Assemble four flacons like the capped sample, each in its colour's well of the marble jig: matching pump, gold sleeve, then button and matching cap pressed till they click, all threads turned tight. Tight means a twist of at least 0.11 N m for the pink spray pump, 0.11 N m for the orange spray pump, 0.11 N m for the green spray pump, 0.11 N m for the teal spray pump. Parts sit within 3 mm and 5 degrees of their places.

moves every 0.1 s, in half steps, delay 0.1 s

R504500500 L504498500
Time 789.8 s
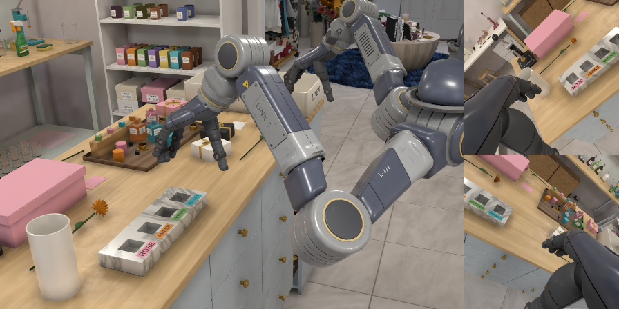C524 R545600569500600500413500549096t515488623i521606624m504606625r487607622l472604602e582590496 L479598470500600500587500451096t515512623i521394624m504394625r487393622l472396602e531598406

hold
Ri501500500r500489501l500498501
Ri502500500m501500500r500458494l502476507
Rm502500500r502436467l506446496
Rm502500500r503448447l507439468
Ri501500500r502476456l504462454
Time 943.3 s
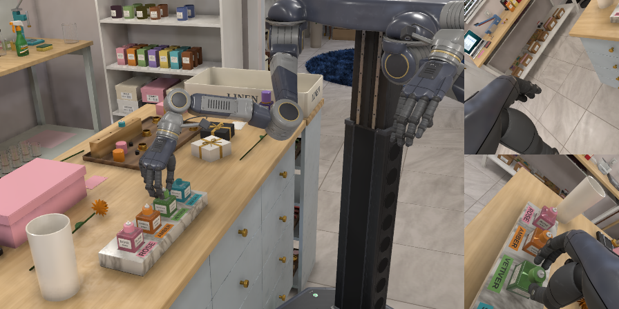C524 R450658552500600499463499407028t515525624i524568625m506568625r490540566l478541557e531625592 L587596493500600500575500566096t515512623i521394624m504394625r487393622l472396602e660599523

R500498504498398498500
R502498504498398500500l501499501e398458516
R502498506498402500500
R500498506500412500500
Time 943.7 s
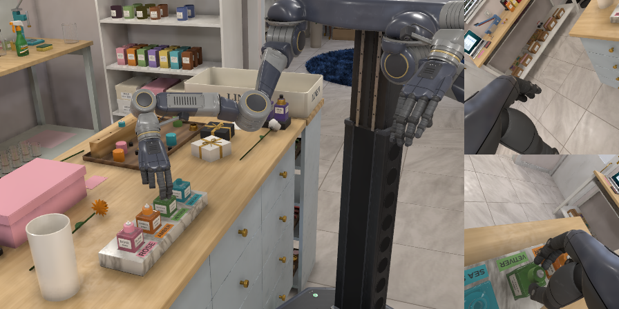C524 R449657552501600498539498408028t515525624i524569625m506568625r490540566l479539560e510619594 L587596493500600500575500566096t515512623i521394624m504394625r487393622l472396602e660599523

R500498506500432500500
R502498506498466500500
hold
R502498504500500500500
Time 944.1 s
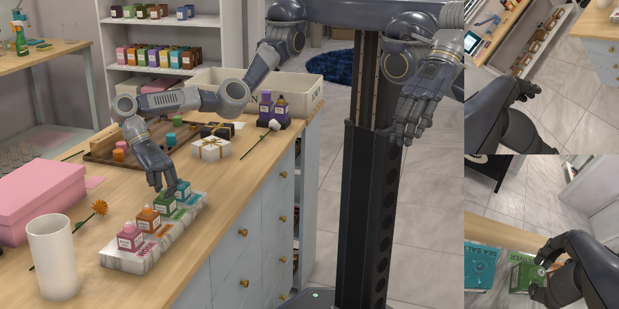C524 R449658552501600499572498430028t515525624i524569625m506568625r490540566l479539560e496610598 L587596493500600500575500566096t515512623i521394624m504394625r487393622l472396602e661599523

hold
hold
Rt500504500i500496500m500495500
hold
Ri500496500m500495500
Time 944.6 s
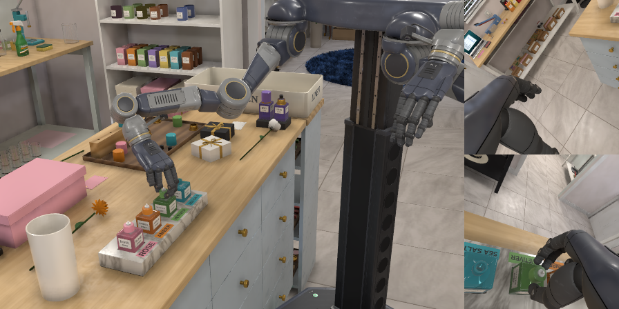C524 R449657553501600499572498430027t515526624i524568625m506567625r490540566l479539560e496610598 L587596493500600500575500566096t515512623i521394624m504394625r487393622l472396602e660599523

Rt500503500i500496500m500501500
Rt500498500i500496500m500501500
Rt500499500i499500500m500499499
Rt501506499i499497499m500495499r500500499l500500499
Rt502513497i499495498m499492498r500500497l500500497
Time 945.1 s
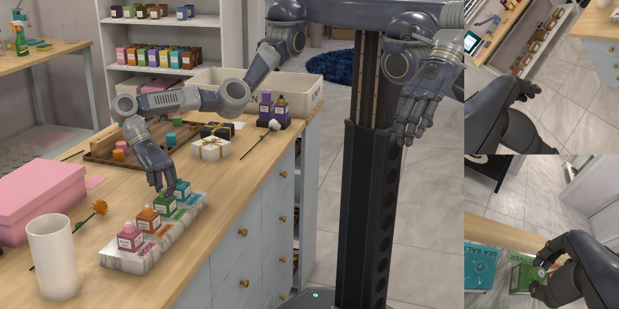C524 R449657552501600499572498430022t515527624i524563626m507565625r490540566l479539560e496610598 L587596493500600500575500566096t515512623i521394624m504394625r487393622l472396602e661599523

R500500502500512500500t501512497l501500497
R500500502500540500500t501512497i499494498m499493497r500500497
R500498502500566500500m500493497r500500497l501501498e564538477
R502500502500588500500t501513496l500500498
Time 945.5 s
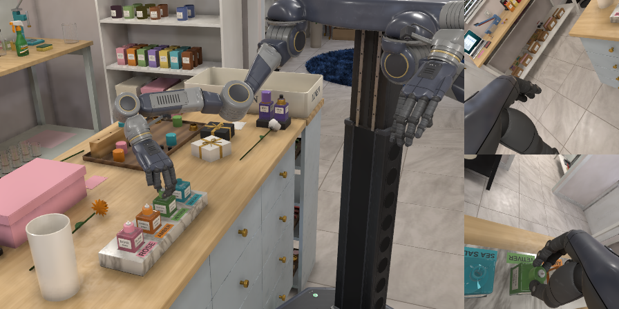C524 R449657552501600499561498421018t515530624i524563625m506563625r490540563l479539557e500613597 L587596493500600500575500566096t515512623i521394624m504394625r487393622l472396602e660599523

R502500502500600500500t501515495i499494498m500492497r500500497l500500498
R502500504500602500500t502517495i499493498r500500497l500500498e600536484
R502500504500602500500t502517495i499492498m500490496l500501498
R502500502500602500500r500501497l500501498
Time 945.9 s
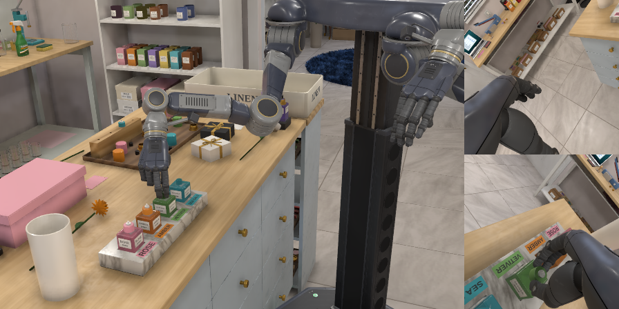C524 R450658552500600498494498400017t515530624i523562625m506563625r491540560l479539554e520623593 L587596493500600500575500566096t515512623i521394624m504394625r487393622l472396602e660599523

R502500502500602500500l500501498e588512498
R502500502500600500500
R502500502502598500500r499501499l500501499
R502500502502594500500
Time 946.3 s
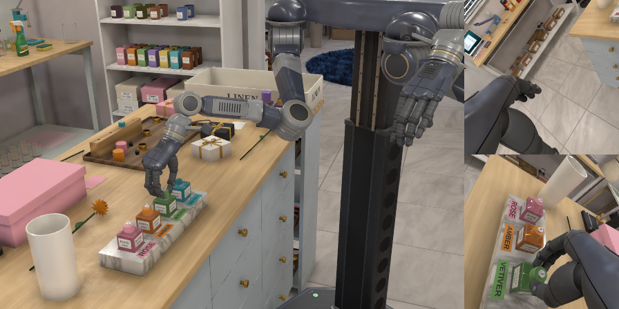C524 R450658552499600498425498433017t515530624i524562625m507563625r491541557l479541552e540626592 L587596492500600500575500566096t515512623i521394624m504394625r487393622l472396602e660599523

R502500500502590500500
R502500500502590500500r500502499 L500498504
R502502498500594498500
R500502498500598498500e455454471
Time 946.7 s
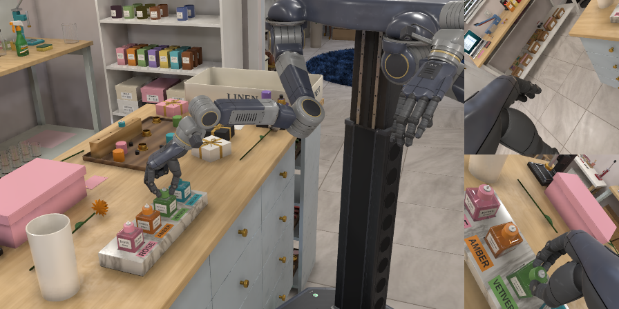C524 R450658552498600500400498497017t515530624i524562625m507563625r490542556l478541551e545622590 L587596493500600500575500566096t515512623i521394624m504394625r487393622l472396602e660599523

R500502500502600498500
R500500502502594498500
R500500502502584498500
R502498502502556500500
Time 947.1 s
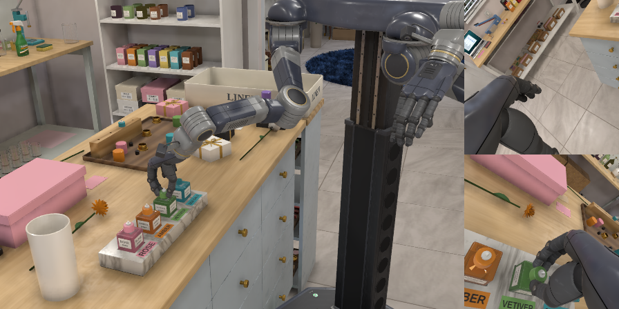C524 R450658551498600500424498565017t515530624i524562625m507563625r490543556l478541551e532612585 L587596493500600500575500566096t515512623i521394624m504394625r487393622l472396602e660599523

R502498504500524500500
R502498504500506498500
hold
hold
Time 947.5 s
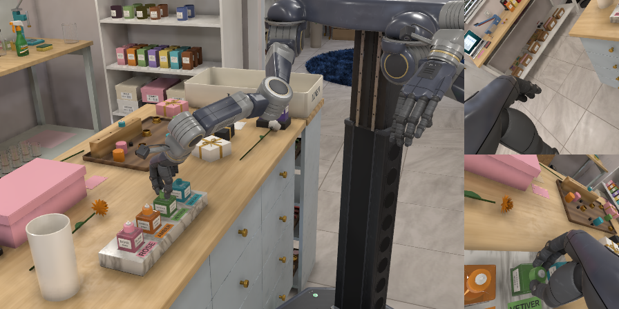C524 R450658551498600502443498582017t515530624i524562625m507563625r490543556l478541551e523606584 L587596493500600500575500566096t515512623i521394624m504394625r487393622l472396602e660599523

R500500504500498500500t501515495i499494498m499491496
R500500504500494500500t500507498i499497499m500496498
R502498504500492500500t500499500i500501500m500501500
R502498504498486500500t500498500i500502500m500502500
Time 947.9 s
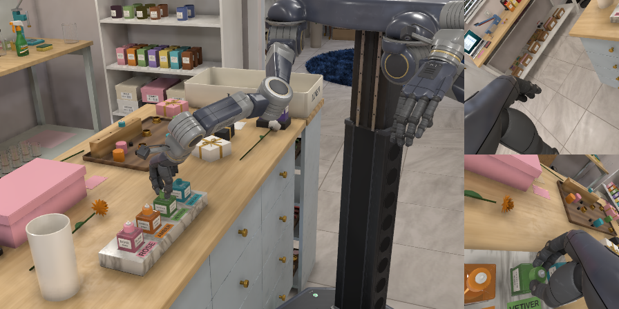C524 R450658551499600502441498581017t515530624i524562625m506563625r490543556l478541551e523607584 L587596493500600500575500566096t515512623i521394624m504394625r487393622l472396602e660599523

R502500502498464498500t500497500i500503500m500503500e544522501
R502500502500440498500t500497500m500503500
R502500504500418500500t500498500
R502498506500406502500e576550523
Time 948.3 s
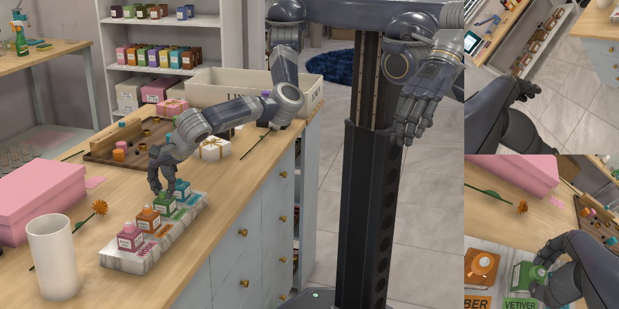C524 R450658551500600501422499562024t515527624i524566625m507567625r490543556l478541551e533612585 L587596493500600500575500566096t515512623i521394624m504394625r487393622l472396602e660599523

R502498506500404502500
R500498506500406502500e527546529
R500498506500408500500
R500498504500408500500
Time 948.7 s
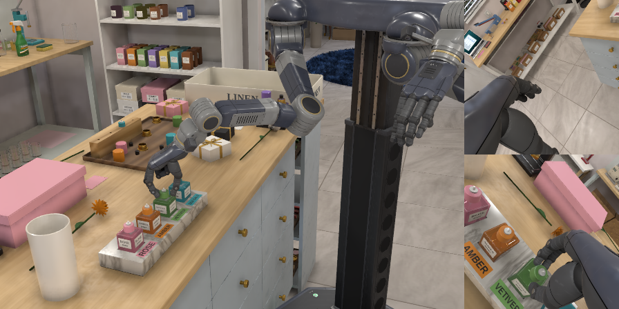C524 R450658552498600500400498496026t515526624i524566625m507568625r490543556l478541551e545623590 L587596493500600500575500566096t515512623i521394624m504394625r487393622l472396602e660599523

R500500504500406500500
R500500504500404500500i500501500r500499502l500499501
R500500504498402500500r500497503l500499504
R500498504498400500500i500502500r500499505l500499503
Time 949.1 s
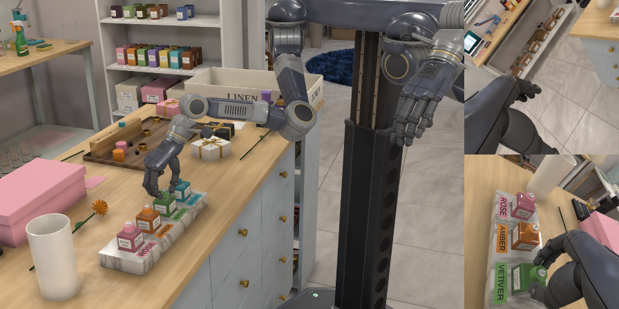C524 R450658552499600500427499431026t515526624i524566625m507568625r490543556l478541551e539627593 L587596493500600500575500566096t515512623i521394624m504394625r487393622l472396602e660599523

R500500504500398498500t500499500r500499503l501499506e408480502
R498500504500398498500r500500502l501499504
R498498502498398498500r500499505l501499504
R500498504500398498500l500500502
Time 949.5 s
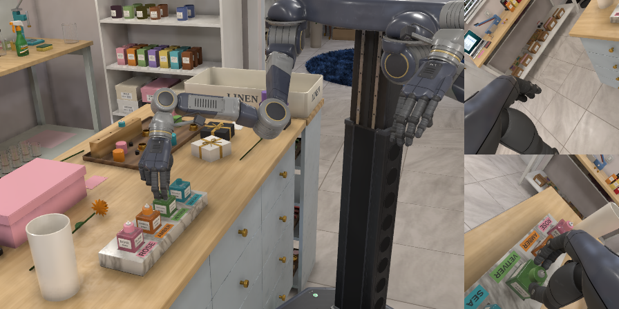C524 R450658552499600499495499400027t515526624i524568625m507568625r490541561l479540557e520624594 L587596493500600500575500566096t515512623i521394624m504394625r487393622l472396602e660599523

R500498504500404498500r500500504e404444516
R500498504498414498500r500500502l500500501
R500496504498440500500t500500501
R502498506500474500500
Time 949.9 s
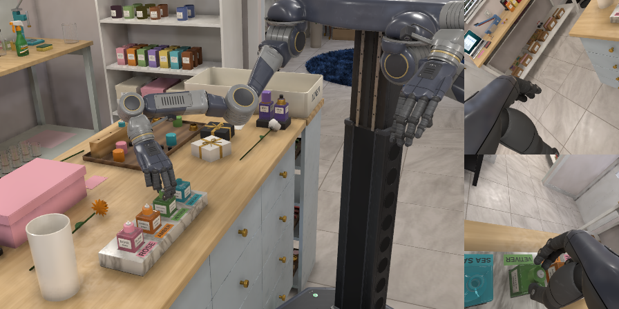C524 R449658552502600499567498426028t515525624i524568625m507568625r490540566l478539560e496611598 L587596493500600500575500566096t515512623i521394624m504394625r487393622l472396602e661599523

R502500504500494500500
R502498504
hold
hold
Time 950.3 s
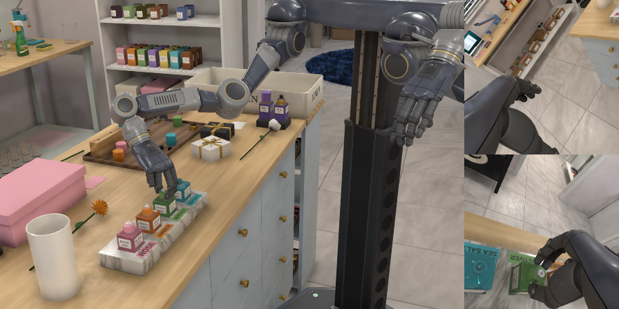C524 R449658552501600499571498430028t515525625i524568625m507568625r490540566l478539560e496611599 L587596493500600500575500566096t515512623i521394624m504394625r487393622l472396602e661599523

hold
hold
R500500502
hold
hold
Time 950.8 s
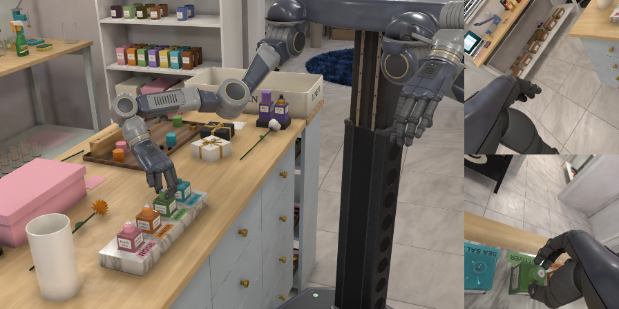C524 R449658552502600499571498430027t515525625i524568625m507568625r490540566l478539560e496611599 L587596493500600500575500566096t515512623i521394624m504394625r487393622l472396602e660599523

Rt500506500i500496500m500496500
Rm500495500
Rt500506500i500496500m500495500
Rt500500499i500495500m500495500
Rm500499500
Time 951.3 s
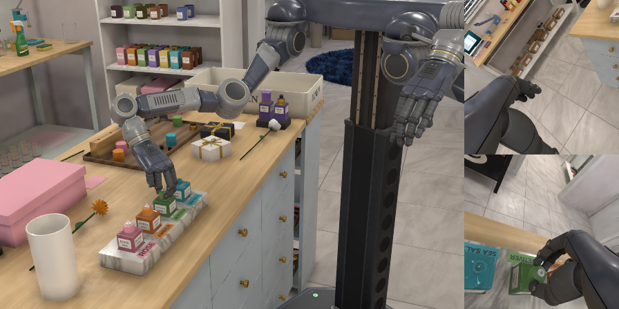C524 R449658552501600499571498430020t515529625i524565625m507564626r490540566l478539560e496611599 L587596493500600500575500566096t515512623i521394624m504394625r487393622l472396602e660599523

Rt501506499i500499500m500498499
Rt501515497i499497499m499496498r500500498l500500498
Rt502519495i499495498m499493497r500500497l501500497
R502498502500504500500
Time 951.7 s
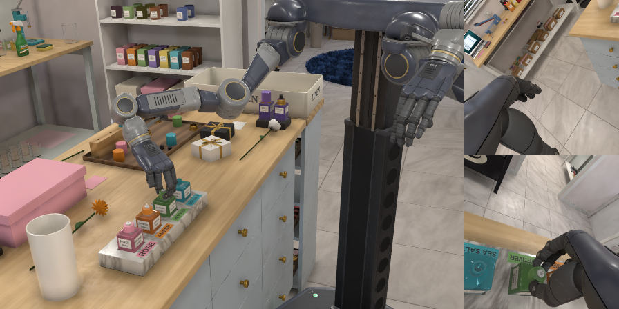C524 R449658552501600499571498430018t515530625i524563626m506563625r490540566l478539559e496611599 L587596492500600500575500566096t515512623i521394624m504394625r487393622l472396602e661599523

R502500500500530500500i499493498m500492497r500500497l501501497
R502500500500560500500t501515496r500500497
R502500502500584500500i499492498l500500498
R502500502500596500500t501518494i498491497m500491496r500500497l500500498e594548480
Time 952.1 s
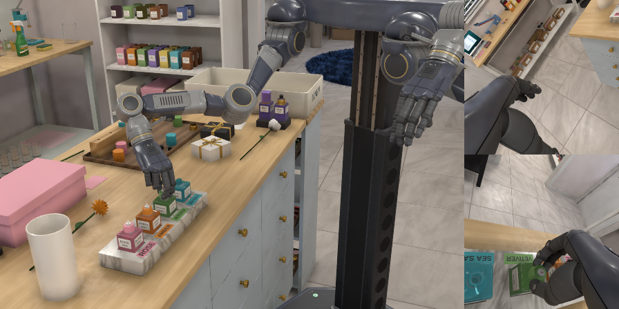C524 R449658552501600499553498415017t515531624i524564625m506563625r490540562l479540556e502616597 L587596493500600500575500566096t515512623i521394624m504394625r487393622l472396602e660599523

R502500502500602500500t502521493m500490496l500500498
R502500502500604500500t503522493i498491497r500501497l500501498e600534490
R502500502500604500500l500501498
R500500502500602500500m499490496l500501498e590516498
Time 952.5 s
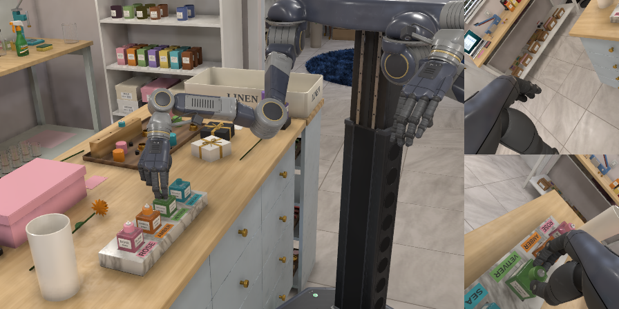C524 R449658552500600498480498402016t514531625i523563625m507563625r490540559l479540553e524625594 L587596493500600500575500566096t515512623i521394624m504394625r487393622l472396602e660599523

R500500502500600502500r499501498
R502500502502600502500
R500500500502598500500
R500500500500594500500t503521493r500502499l500501499
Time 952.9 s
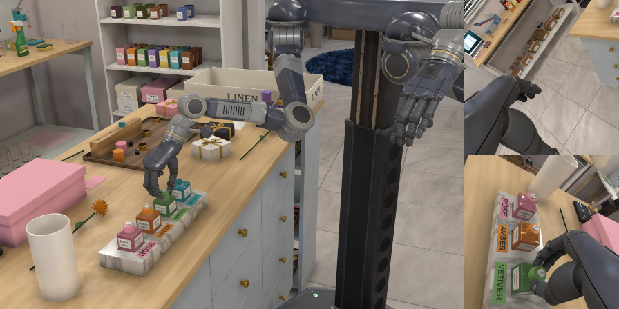C524 R450658552499600499417499444016t514531625i523563625m506563625r490541556l478541551e541628594 L587596493500600500575500566096t515512623i521394624m504394625r487393622l472396602e660599523

R500500500500594502500
R500500500502594502500
R500500500502596500500e463454469
R498500500500600498500
